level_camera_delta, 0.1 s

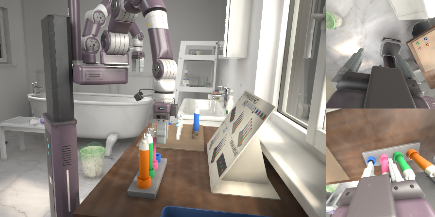R 4 244 764, -1 100 1, -15 1 -99, 43. L -175 51 1675, 0 100 0, 56 0 -83, 94. Base. Camera 370, 0 19 98, 100 -3 0

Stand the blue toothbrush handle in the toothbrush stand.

R532487535500500500500 L500500500500500500500 B500500500
